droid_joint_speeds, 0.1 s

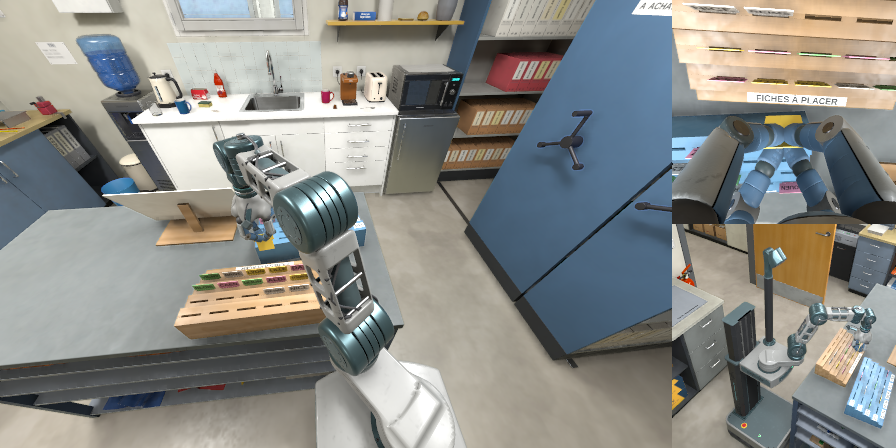R joints -38 2 15 86 -1 79 -13, 506 335 201, 0 0 -100, 64 77 0, 2, tips 0 -11 157, 11 0 157, 0 10 158, -11 0 157. Torso joints 588. Base. Camera 22 156 703, 71 -6 -70, -9 -100 0

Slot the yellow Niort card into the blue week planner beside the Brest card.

[0.35, 0.09, 0.26, -0.45, -0.13, 0.19, -0.39, 1.00, 0.000, 0.000, 0.000, 0.000, 0.000, 0.000, 0.000, 0.000, 0.000, 0.000, 0.000, 0.000, 0.000, 0.000, 0.000, 0.00]
